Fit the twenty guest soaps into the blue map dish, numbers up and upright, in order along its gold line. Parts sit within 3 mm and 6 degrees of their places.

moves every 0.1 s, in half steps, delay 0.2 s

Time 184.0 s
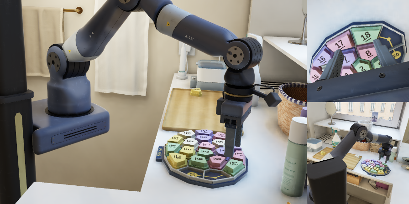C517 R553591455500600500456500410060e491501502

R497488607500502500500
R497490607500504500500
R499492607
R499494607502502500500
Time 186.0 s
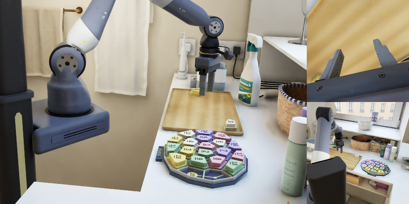C517 R552588573500600500448500415060e484483555

R499506607500504500500
R499508605
R498508601502502500500
R500508595502502500500
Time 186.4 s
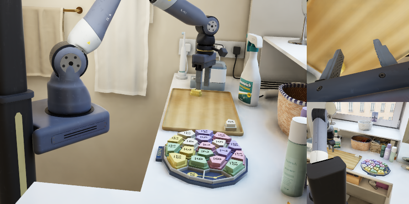C517 R552590596500600499446499416060e486487566

R499510587502502500500
R498510565502502500500
R499508542
R500502520
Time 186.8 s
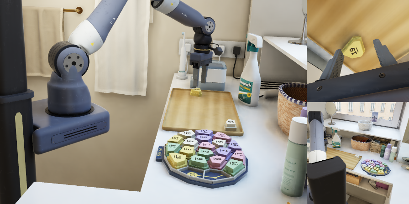C517 R552592612500600500445500417060e488492575

hold
R498498498
hold
R500502498
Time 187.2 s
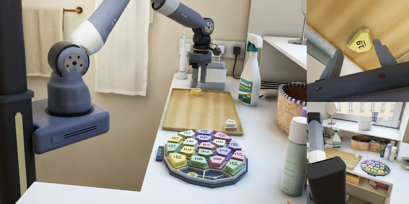C517 R552593614500600500445500417060e488493577

R500518498
R498534500
R498534500
R498526498
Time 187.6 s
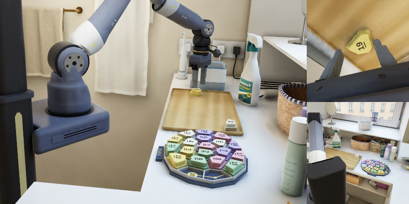C517 R552596615500600500445500417060e490495577

R498514498
hold
hold
R500496498500500500485
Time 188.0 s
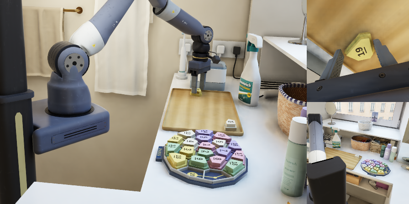C517 R552600615500600500445500417060e491496578

hold
hold
R498500498500500500494
hold
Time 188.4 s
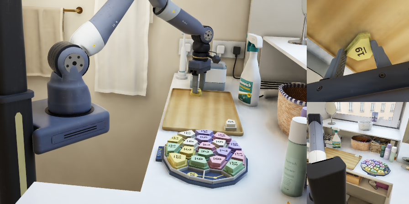C517 R552600615500600500445500417048e491496578

hold
R498486498
R500474498
R500462500
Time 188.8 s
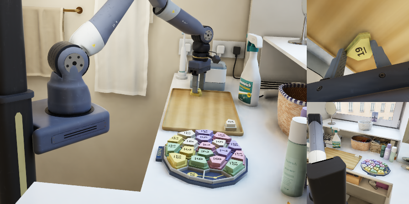C517 R552599614500600500445500417048e491496578

R499458494500502500500
R498462468500506500500
R496472436500512500500
R495478408500516500500
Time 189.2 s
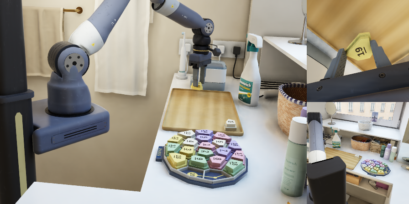C517 R552591612500600500443500418048e488492575

R493482394500520500500
R493486390500520500500
R493490390498520500500
R492492388498520500500
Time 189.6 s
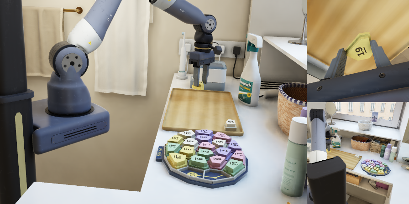C517 R551588591500600501432501427048e484485564

R494494388500520500500
R495494390500520500500
R492496388498520500500
R492496388498520500500
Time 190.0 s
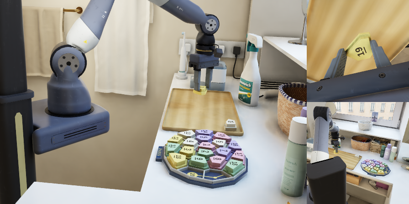C517 R549586563500600501420500439048e481481553

R495496390498520500500
R495496392500520500500
R495498390500520500500
R493500390498520500500
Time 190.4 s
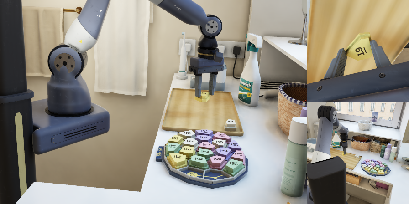C517 R548586539500600501412500452048e479480544

R493500390498520500500
R495500392498520500500
R494500388500522500500
R493502390500520500500
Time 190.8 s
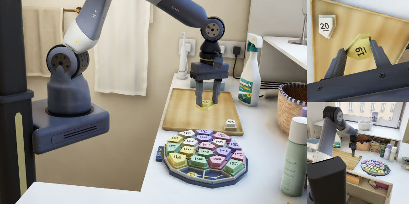C517 R547586518500600500407500464048e479481534

R493502392498520500500
R495502390498520500500
R493504390498520500500
R493504390500520500500
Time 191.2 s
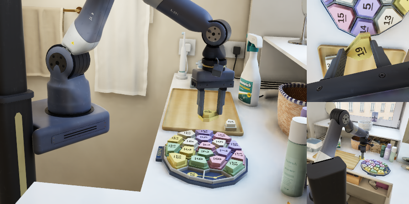C517 R546587491500600500402500481048e481484524

R495504392500520500500
R493506390498520500500
R493506390498520500500
R493508392498520498500
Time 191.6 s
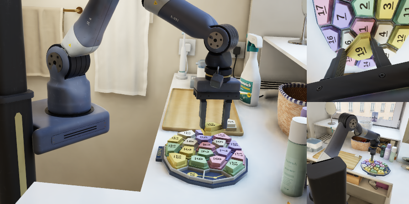C517 R544588467499600500400499496048e483490512

R493510394498520498500
R494510398500520500500
R495510406500520500500
R496510432498518500500
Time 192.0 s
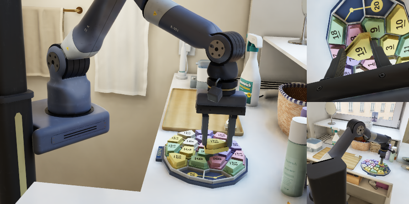C517 R543590447500600501400500510048e486500499

R497508458498514500500
R498502482
hold
hold
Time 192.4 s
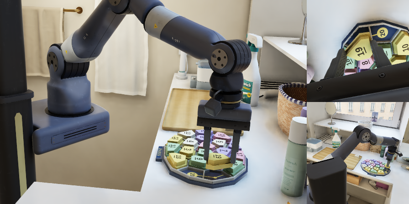C517 R543592436500600500402500520048e487506492

R500500502
R500502502
R498512502
R496524502
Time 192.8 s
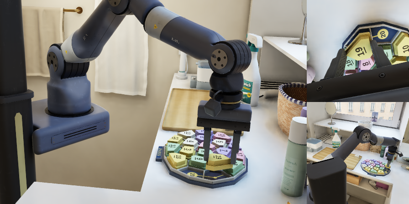C517 R543592436500600500402500519048e487506492

R496528502
R498520502
R498514502
R498510502
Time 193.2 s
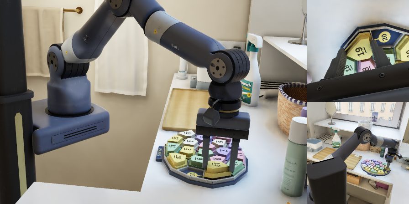C517 R543597436500600500402500519048e487508491

R498506502
R498504502500500500510
R498502502500500500507
hold
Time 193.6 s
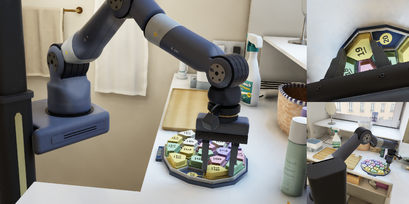C517 R543599436500600500402500519052e488508491

hold
hold
hold
R500476502
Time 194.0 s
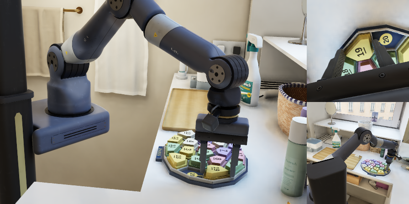C517 R542600436500600500402500519055e488508491

R501456506500500500485
R507454527
R515464553
R522472578500498500500
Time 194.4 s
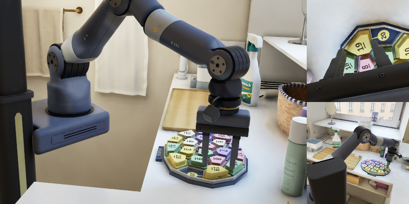C517 R544592440500600500402500519040e487505493

R526478594500496500500
R529484601
R529488601500498500500
R526492600500498500500
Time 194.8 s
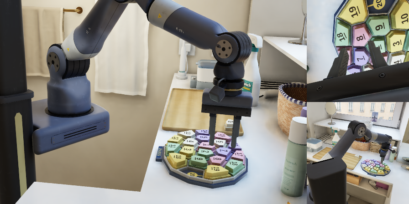C517 R549588459500600500402500517040e487497504

R526494600
R526498600502498500500
R529500601502496500500
R529502601
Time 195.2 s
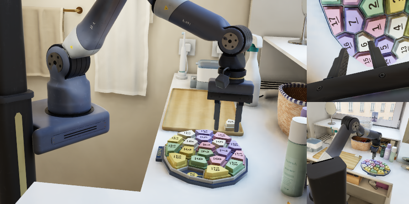C517 R554587478500600500401500516040e488492515

R528502599500498498500
R526506598500496498500
R526510598
R526512594502498500500
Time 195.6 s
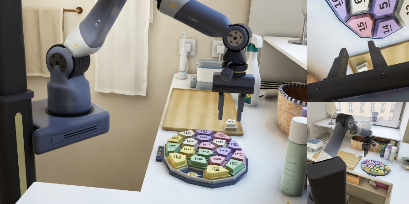C517 R561589502500600499401500513040e491490525

R522516584502498500500
R515514561500498500500
R511512539500498500500
R504506518
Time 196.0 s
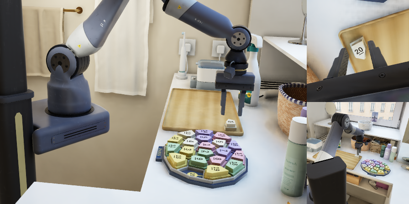C517 R566592517500600499401500512040e494492532

hold
R498498500
hold
hold
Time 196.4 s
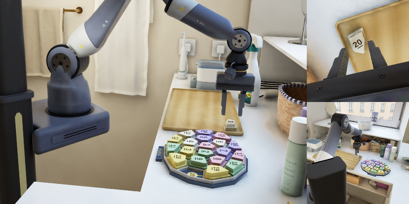C517 R566593519500600500401500512040e495492533

hold
hold
R498498498
hold
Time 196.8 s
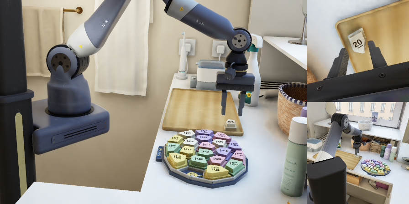C517 R566593519500600500401500512040e495492533

hold
hold
R498518500
R498536502
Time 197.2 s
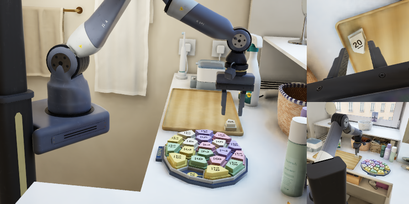C517 R566592519500600500401500512040e495492533

R498536502
R498526500
R498512500
R498504500
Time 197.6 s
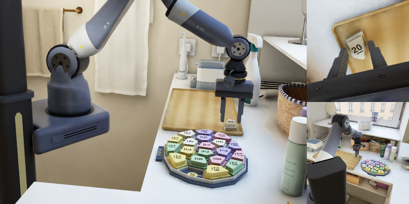C517 R566600519500600500401500512040e497495533

hold
R500498500500500500485
hold
hold
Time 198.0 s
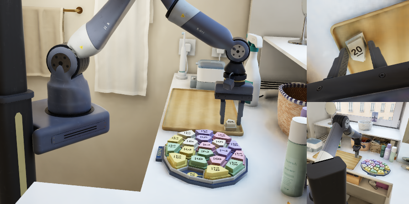C517 R566600519500600500401500512030e498495533

R498500500
hold
R498500500500500500495
hold
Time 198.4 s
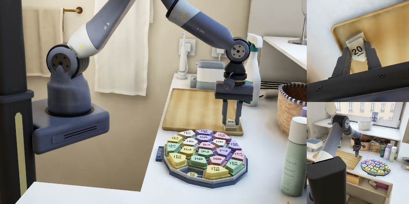C517 R566600519500600500401500512028e498495533

hold
R498488500
R498474500
R500462500
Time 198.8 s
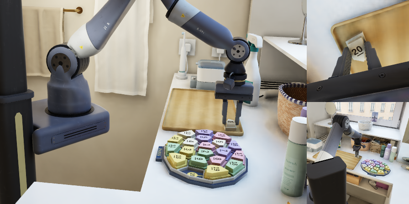C517 R566599519500600500401500512028e497494533

R498456496500498500500
R487460477500488500500
R479466456500478500500
R468474435500472500500
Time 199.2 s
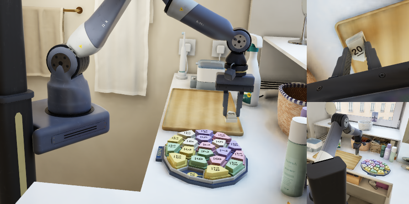C517 R565591517500600500400500508028e493491532

R462480422500466500500
R459486414500464500500
R459490414498464500500
R459494416498466500500
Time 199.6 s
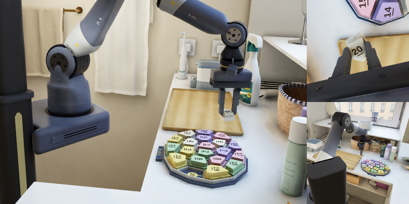C517 R557587499500600500402500481028e488488526

R460496416498464500500
R460498416500464502500
R460500416500464502500
R460502416498464500500
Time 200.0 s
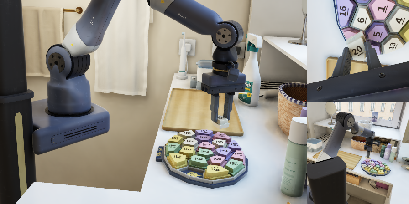C517 R548586481500600501410500455028e484488518

R460502416498464500500
R460502418498466500500
R460506416500464500500
R460508416500464500500
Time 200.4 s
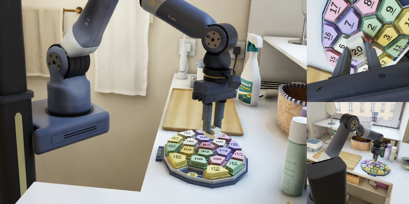C517 R541587465500600500423500436028e481490510

R461510416498464500500
R462514424498466500500
R465516432498466500500
R474514449500470500500
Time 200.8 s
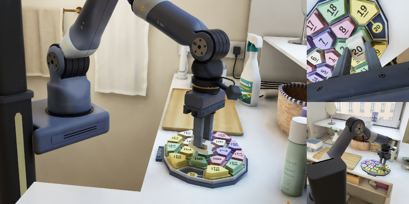C517 R532590445500600500446500416028e479494500

R484510470500478500500
R492504487498488500500
R498500496
hold
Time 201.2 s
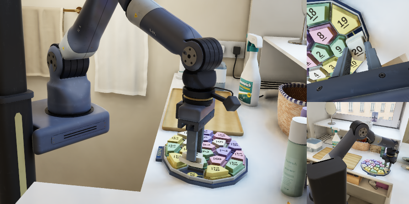C517 R529592438500600500458500409028e478497495

R500498502500500500500
R500500504
R500514504
R500526504
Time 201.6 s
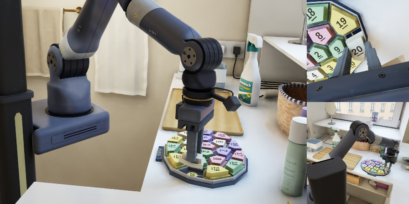C517 R529592438500600500458500409028e478497495

R500528504
R500522502
R498514502
R498510502
